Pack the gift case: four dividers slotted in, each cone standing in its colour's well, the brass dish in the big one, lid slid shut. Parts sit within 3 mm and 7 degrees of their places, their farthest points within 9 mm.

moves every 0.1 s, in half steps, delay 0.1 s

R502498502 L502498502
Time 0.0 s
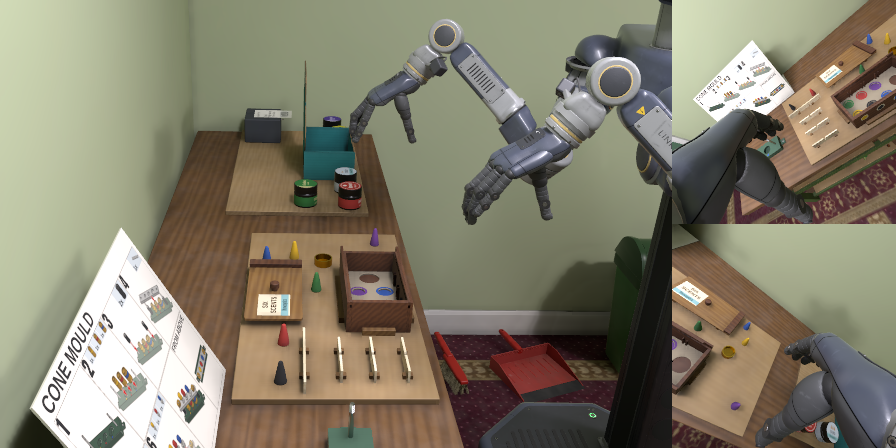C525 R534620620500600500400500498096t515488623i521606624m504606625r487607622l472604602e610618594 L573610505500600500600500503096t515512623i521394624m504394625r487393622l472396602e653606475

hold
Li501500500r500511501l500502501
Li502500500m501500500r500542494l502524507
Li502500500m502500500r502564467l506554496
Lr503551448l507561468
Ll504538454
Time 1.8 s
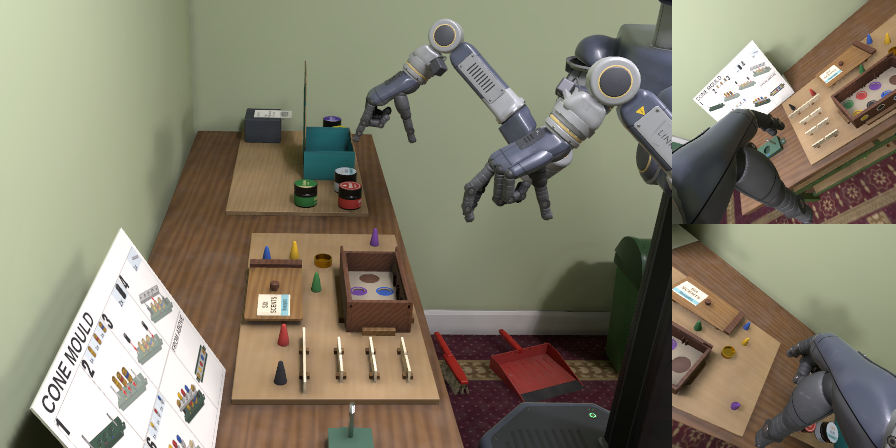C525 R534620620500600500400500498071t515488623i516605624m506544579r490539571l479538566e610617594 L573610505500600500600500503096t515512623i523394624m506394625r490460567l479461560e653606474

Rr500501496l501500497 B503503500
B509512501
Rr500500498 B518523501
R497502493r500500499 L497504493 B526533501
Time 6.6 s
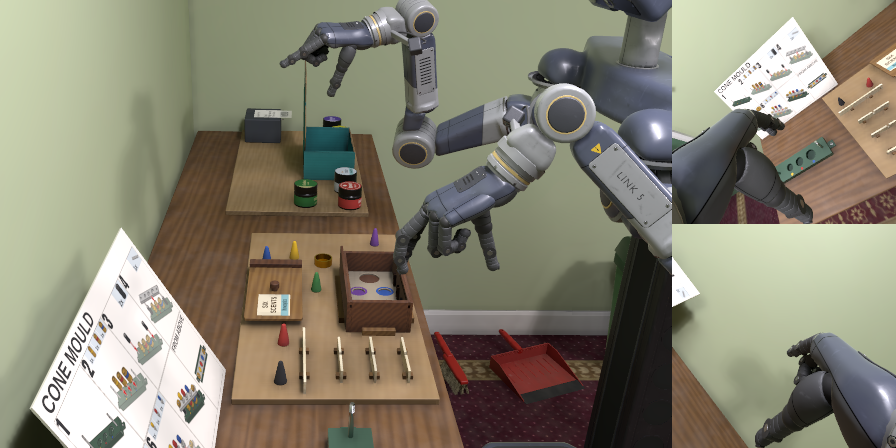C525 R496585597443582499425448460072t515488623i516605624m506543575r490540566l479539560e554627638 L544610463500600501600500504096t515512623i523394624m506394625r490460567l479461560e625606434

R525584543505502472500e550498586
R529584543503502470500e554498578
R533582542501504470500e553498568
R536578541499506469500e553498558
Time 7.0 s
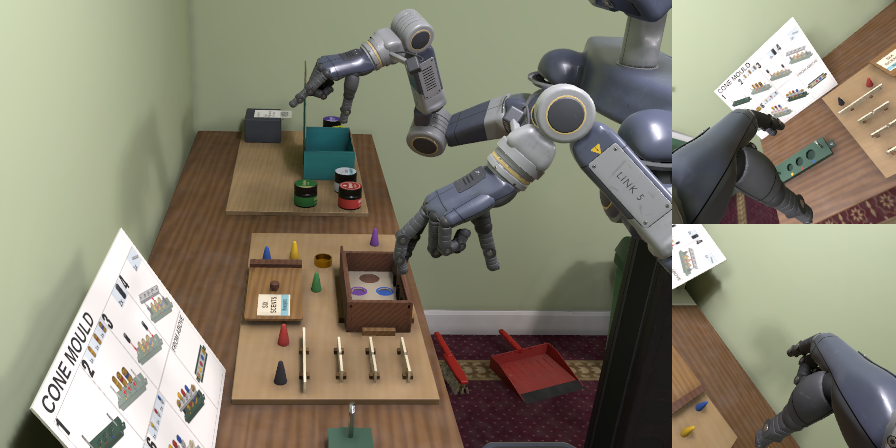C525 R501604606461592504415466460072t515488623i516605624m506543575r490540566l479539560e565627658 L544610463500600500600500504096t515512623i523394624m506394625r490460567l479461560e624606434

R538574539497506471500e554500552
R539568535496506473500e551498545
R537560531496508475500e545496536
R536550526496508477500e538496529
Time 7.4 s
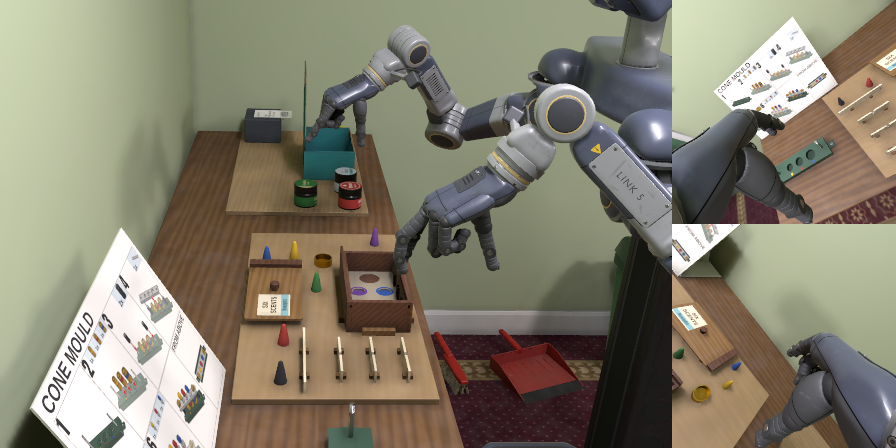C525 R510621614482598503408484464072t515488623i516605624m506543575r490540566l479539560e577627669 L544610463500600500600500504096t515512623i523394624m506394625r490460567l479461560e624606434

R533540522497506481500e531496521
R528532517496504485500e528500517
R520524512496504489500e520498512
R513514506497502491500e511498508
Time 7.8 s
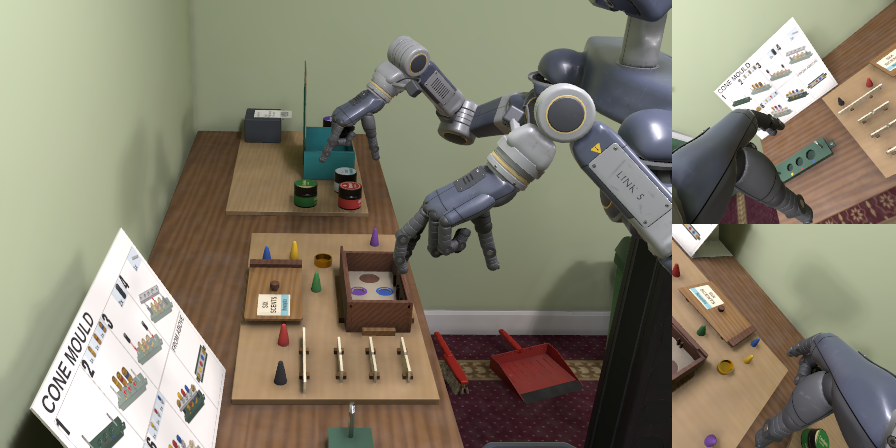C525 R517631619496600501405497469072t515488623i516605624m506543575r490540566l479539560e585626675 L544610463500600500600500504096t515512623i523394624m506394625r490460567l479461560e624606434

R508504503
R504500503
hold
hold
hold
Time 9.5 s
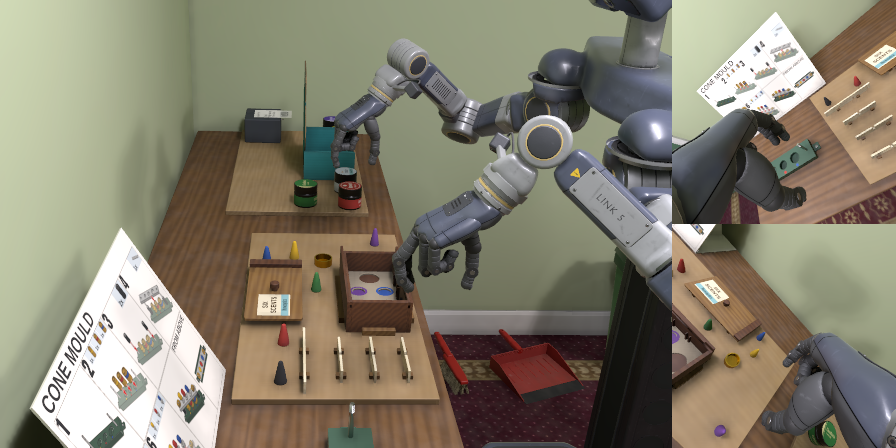C525 R519633619500600500405500470039t515509624i516583625m506543575r490540566l479539560e587626676 L543624475500600500600500504060t515491624i524418626m506415625r490460567l479461560e623613434

Rt500510500i500488500 L498576562t500490500i500512500m500512500
Rt500508500i500489500 L496578562t500491500i500513500m500512500
Rt500509500i500490500 L496578562t500491500i500506500m500512500e471534513
Rt500509500i499496500 L498578562t500490500i500506500m500505500e469530515
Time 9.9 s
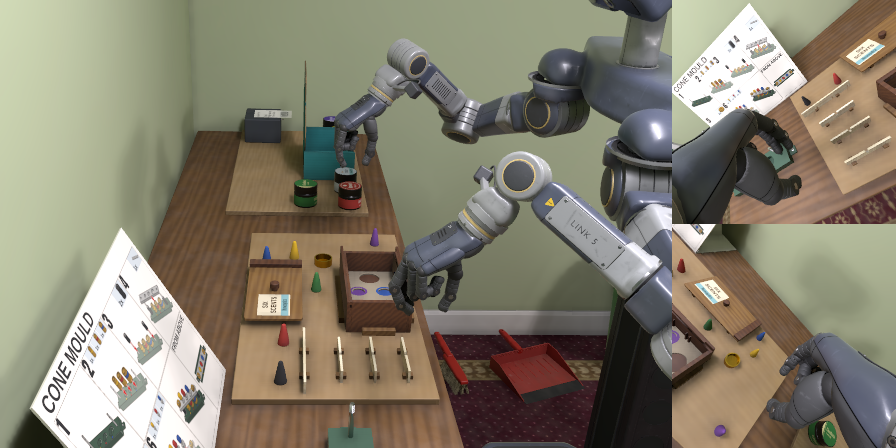C525 R519633619500600500405500470019t515522624i516569625m506543575r490540566l479539560e587626676 L542641488500600500600500504032t515478624i524433626m506430625r490460567l479461560e618622437

R504498501t500503500i500497500 L498576562t500497500m500505500
Rt500504500 L496576560500498502500t500496500
Rt500503499i500495499m500500499l500500499 L497572554t500498499i500502499m500502499r500500499
Rt500502500i500499500l500500499 L498562546t500493498i499504498m500504498r500500498l500500498
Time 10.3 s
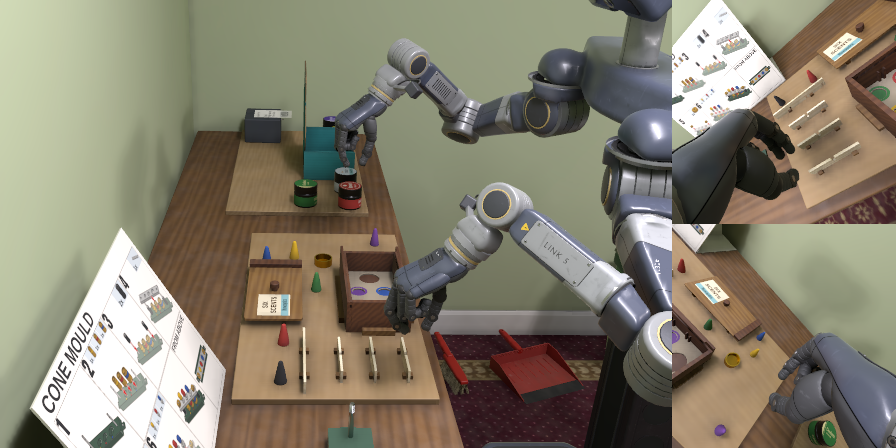C525 R519633620500600500405500470009t515529624i516563625m506543575r490540566l479539560e587626676 L541659502500600500600500504018t515471624i524438626m506437626r490460567l479461560e611630441

Rt500504499i500495499 L498548534t500498500i500499500m501500500r500500499l501500500
Rt500499500i500501500l500500501 L498536522i500498501
Rt500499500m500500501 L500526512t500502501r500500501l500500501e493506505
Rt500499501 L503518507e498502502
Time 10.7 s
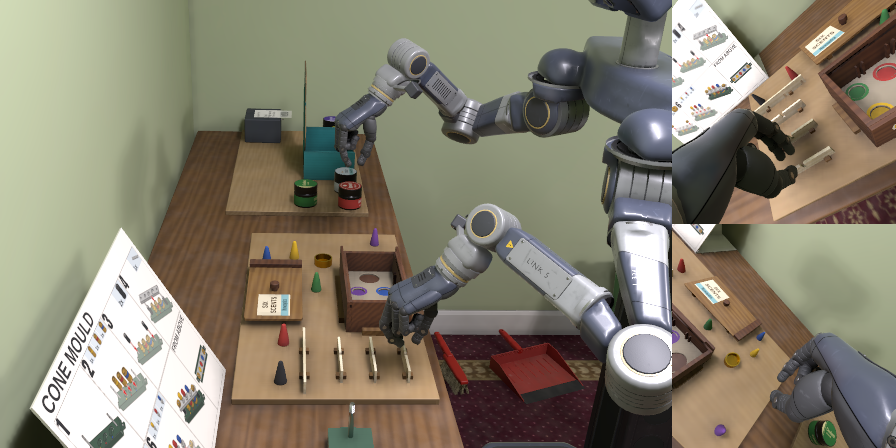C525 R519633620500600500405500470004t515533624i516560625m506543574r490540566l479539559e587626676 L540670510500600500600500505013t515467624i524439625m507439625r490460565l479461559e608637445

L502510502
hold
hold
L502498498
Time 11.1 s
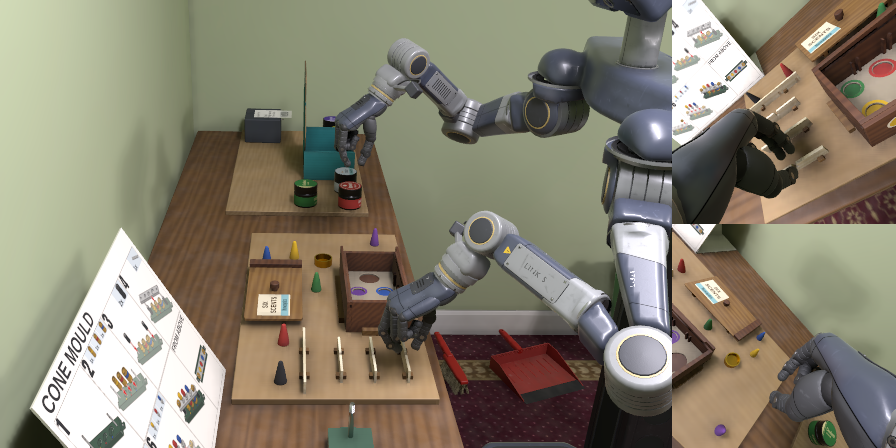C525 R519633620500600500405500470006t515532625i516561625m506543575r490540566l479539560e587626676 L540673511500600500600500505015t515468624i524438626m507438625r490460566l479461560e608638446

L502500498
L502508498498502500500
L502518498
L502520498
L502518498
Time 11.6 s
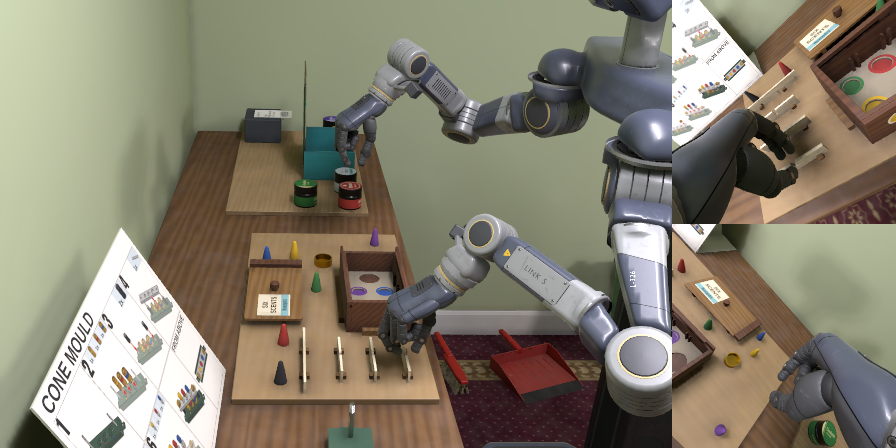C525 R519633620500600500405500470006t515532625i516561625m506543575r490540566l479539560e587626676 L540675510500600499600500504015t515468624i524438626m507438625r490460566l479461560e608638446

L502512500
L502508500
hold
hold
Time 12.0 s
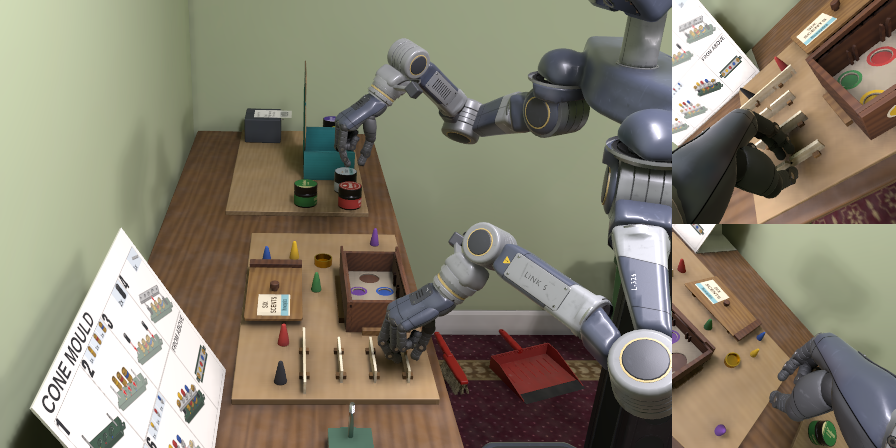C525 R519633620500600500405500470006t515532625i516561625m506543575r490540566l479539560e587626676 L540678510500600499600500504015t515468624i524438626m507438625r490460566l479461560e610639446

hold
hold
hold
L502498500
L504498501
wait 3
Lt500495500i500506500m500505500
hold
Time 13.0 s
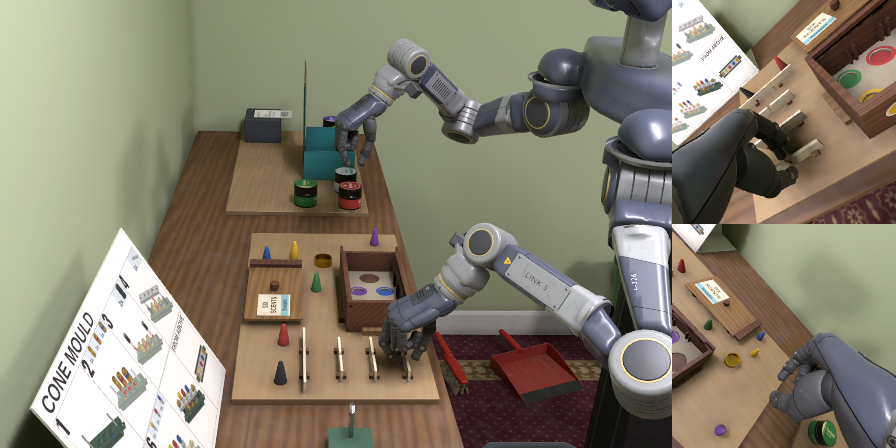C525 R519633620500600500405500470006t515532625i516561625m506543575r490540566l479539560e587626676 L541678510500600499600500504015t515468624i524438626m507438625r490460566l479461560e610639446

Lt500495500i500507499m500505500
Lt500496500i500507499m500505500
Lt500496500i500506500m500505500
Lt500499500i499500500m499505500
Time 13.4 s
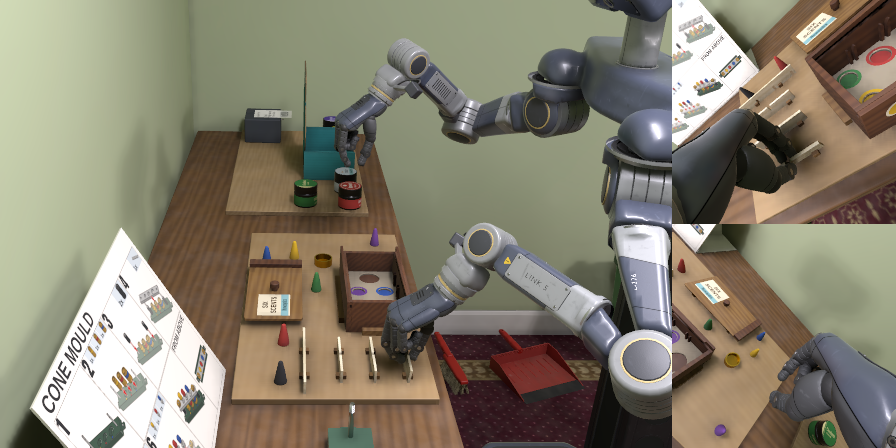C525 R519633620500600500405500470006t515532625i516561625m506543575r490540566l479539560e587626676 L541678510500600499600500504003t515463624i524445625m507444625r490460566l479461560e610639446

Lt500496499i499502499m499501499
Lt501491497i499504498m499502498r500500497l501499498
L502500498t501488496i499506498m500504497
Li499506497l501500497
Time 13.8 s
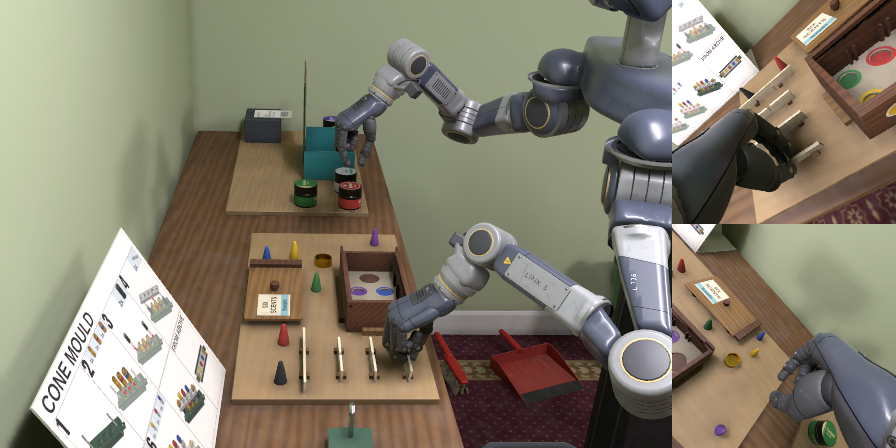C525 R519633620500600500405500470006t515532625i516561625m506543575r490540566l479539560e587626676 L541678510500600499600500504001t515462625i524446626m506446626r490460566l479461559e610639446

L502490500i498508497m500506497r500500497l500500497
L502472500500502500500
L502456502500510500500r500500497l500500498
L501446508500520500500r500500497l500499498
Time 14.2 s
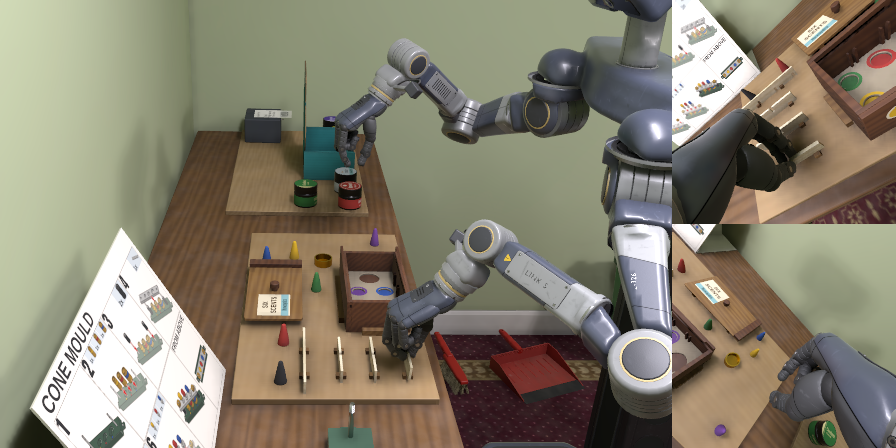C525 R519633620500600500405500470006t515532625i516561625m506543575r490540566l479539560e587626676 L541675510500600500600500504000t515461624i524447626m507446625r491460562l479460556e609638446

L499438520502530500500e474458484
L496436536502536502500i499506498r499499497l500499498e461454489
L491442551502538502500
L489454565502538502500l500499498
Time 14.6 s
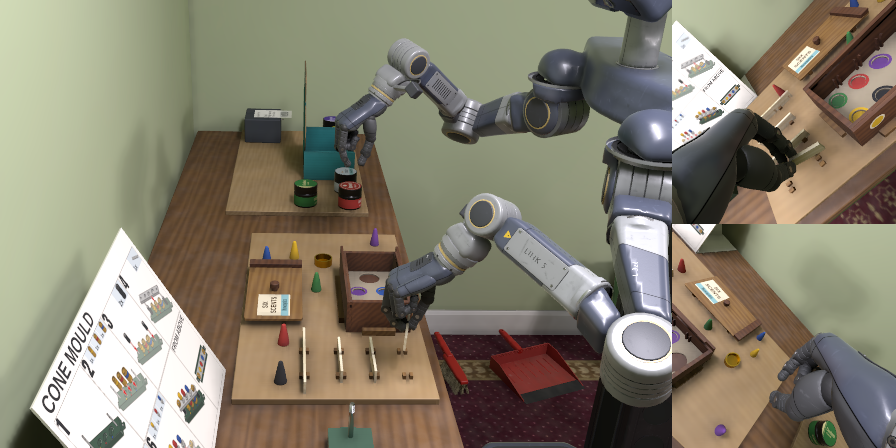C525 R519633619500600500405500470006t515532625i516561625m506543575r490540566l479539560e587626676 L540663515499600500599501483000t515461624i524447626m507446625r490459559l479459553e604630443

L488468573502536500500
L489480577502538500500t501489496r500499499
L487490579502538502500e436486530
L487496579502538502500e437484536
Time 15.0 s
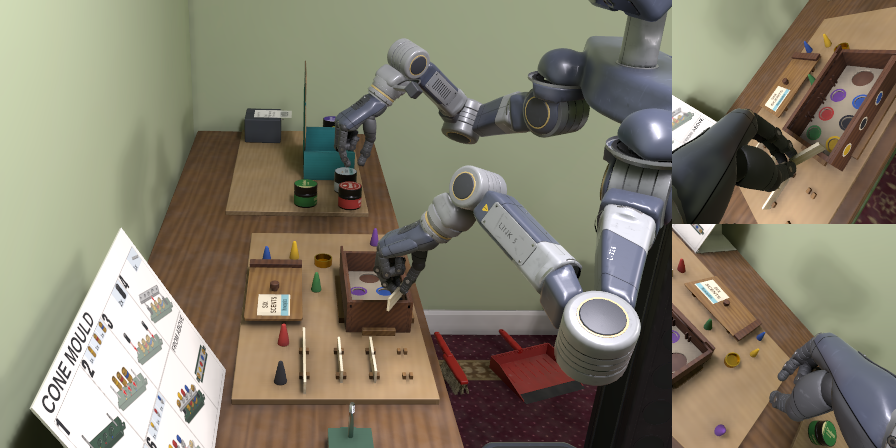C525 R519633620500600500405500470006t515532625i516561625m506543575r490540566l479539560e587626676 L537655530499600501590501456000t515461624i524447626m507446625r490459557l478458552e589626447

L489500579502538502500i498507497m499505498r500499499l500500499
L489504579502536502500
L487506579502536502500
L486504581502538502500
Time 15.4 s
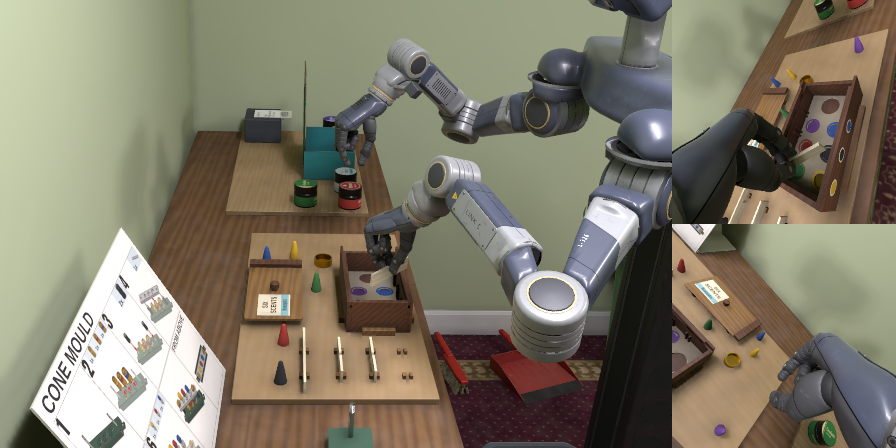C525 R519633620500600500405500470006t515532625i516561625m506543575r490540566l479539560e587626676 L534655548498600502574503432000t515461624i524447625m506446625r490458556l478458551e576624456

L487504579502538502500e451490551
L489506577502536502500
L491508567502532500500
L491508553502526500500
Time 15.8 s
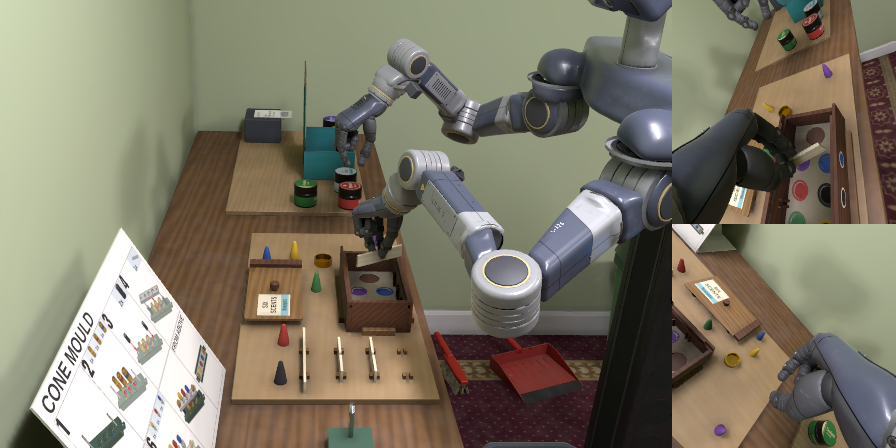C525 R519633620500600500405500470006t515532625i516561625m506543575r490540566l479539560e587626676 L531657565498600503551503414000t515461624i524447625m506446625r490457556l478458551e565622467

L494510535502518502500
L499512518502510502500
L501510504502504500500
hold
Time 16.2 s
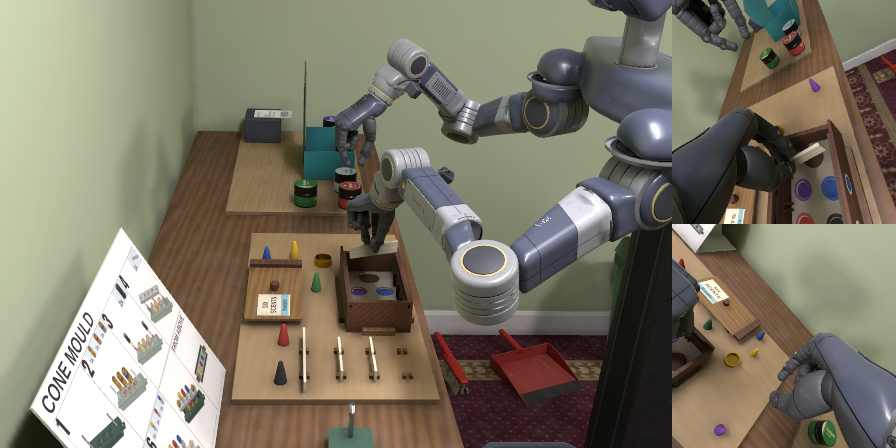C525 R519633620500600500405500470006t515532625i516561625m506543575r490540566l479539560e587626676 L529659574498600504538504408000t515461624i524447625m506446625r490457556l478458551e561623474

L502500498
hold
hold
L500514498496494501500
L500530500491490503500
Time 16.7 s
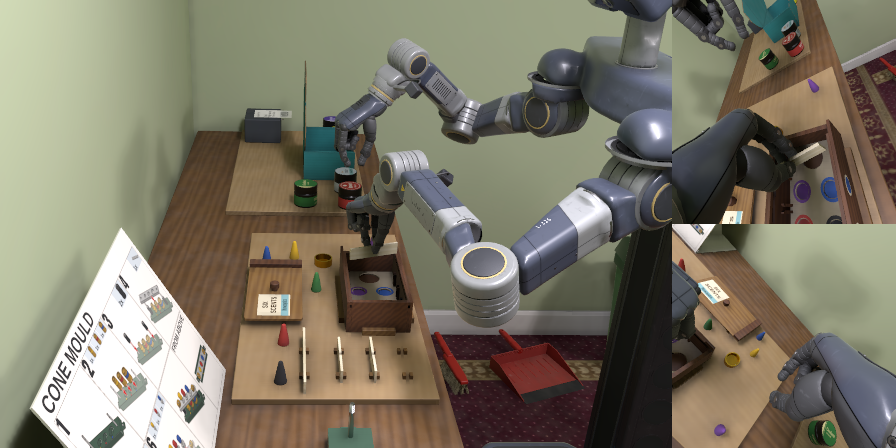C525 R519633620500600500405500470006t515532625i516561625m506543575r490540566l479539560e587626676 L529660574498600504538505408000t515461624i524447625m506446625r490457556l478458551e561624475

L500530500493498503500e497500508
L500522498498510502500
L500514498500522500500
L502508498500532500500
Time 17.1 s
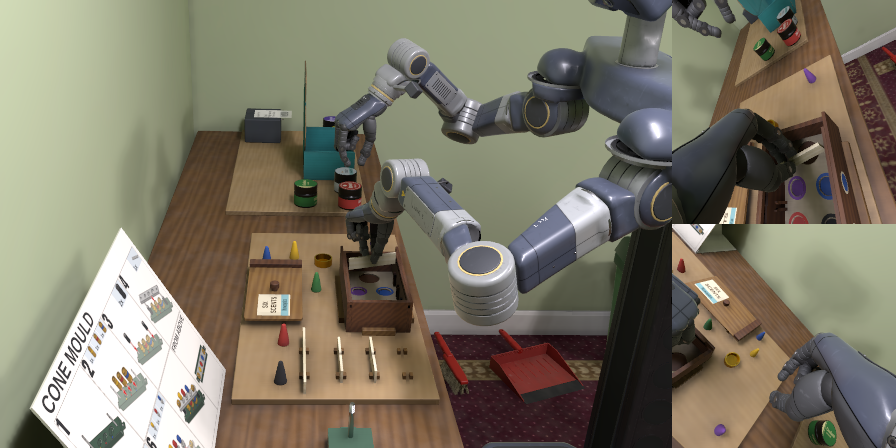C525 R519633620500600500405500470006t515532625i516561625m506543575r490540566l479539560e587626676 L529666574497600500538501408000t515461624i524447625m506446625r490457556l478458551e561624476

L502502498500538500500
L502504498500536500500
L502508498500522500500
L502510498
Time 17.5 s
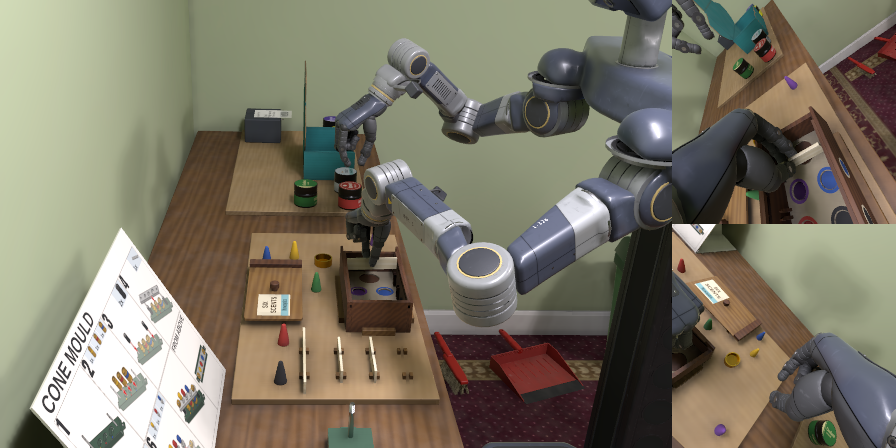C525 R519633620500600500405500470006t515532625i516561625m506543575r490540566l479539560e587626676 L529667574497600501514501401000t515461624i524447625m506446625r490457556l478458551e561625477

hold
hold
hold
L502504498
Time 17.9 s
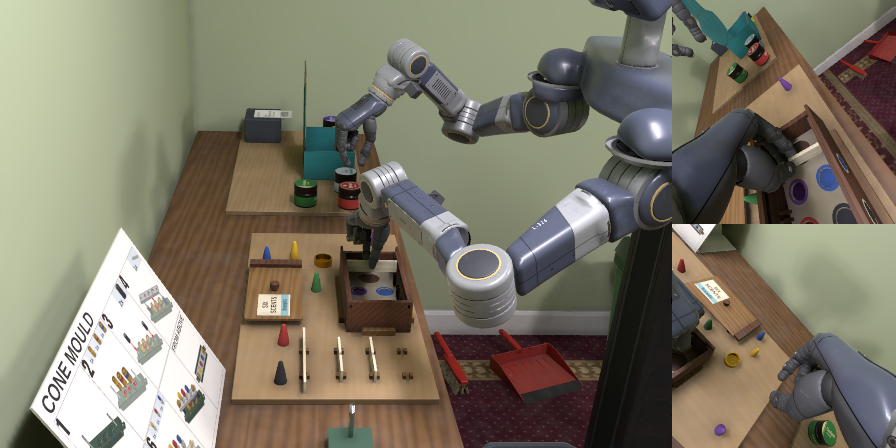C525 R519633620500600500405500470006t515532625i516561625m506543575r490540566l479539560e587626676 L529668574497600501510501401000t515461624i524447625m506446625r490457556l478458551e561626477

L502508498502498498500
L502510498e503502496
L502510498
L502510498
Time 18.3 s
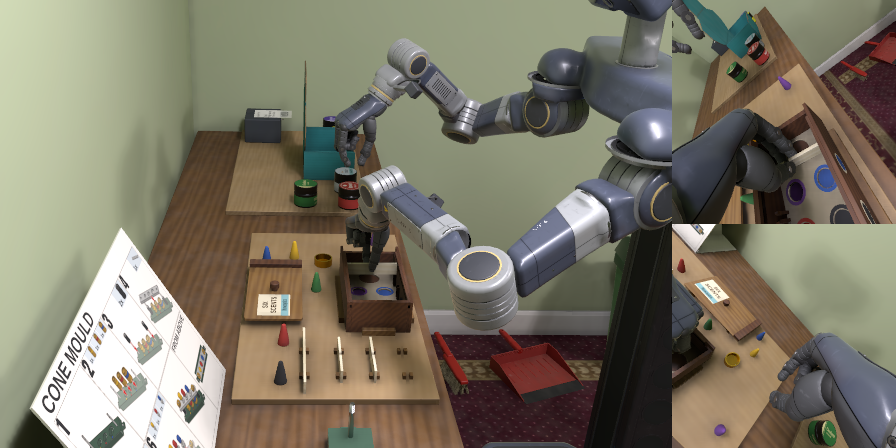C525 R519633620500600500405500470006t515532625i516561625m506543575r490540566l479539560e587626676 L529670574498600502511502401000t515461624i524447625m506446625r490457556l478458551e561627477

L502512498
L502510498
Lt502490497i498507497m500506497r500499500
hold
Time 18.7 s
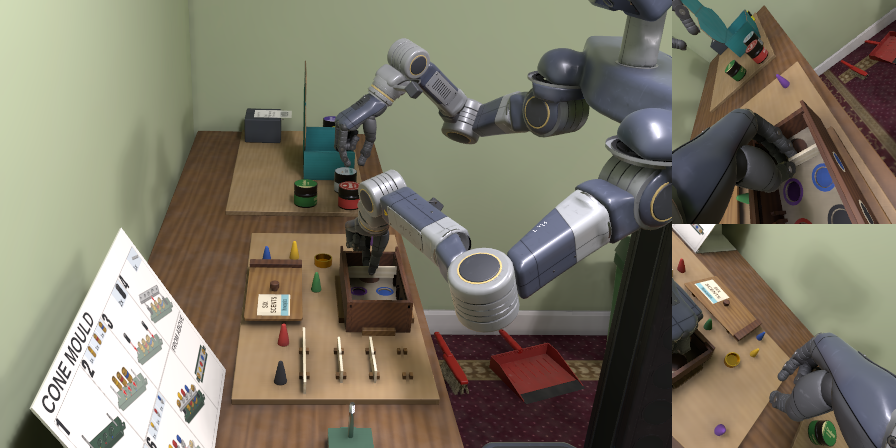C525 R519633620500600500405500470006t515532625i516561625m506543575r490540566l479539560e587626676 L529672574498600502511502401000t515461624i524447625m506446625r490457556l478458551e561627477

hold
L502508498t503485494i497509496m499508496
L502516498t503483494i497510496m499509496
L502520498
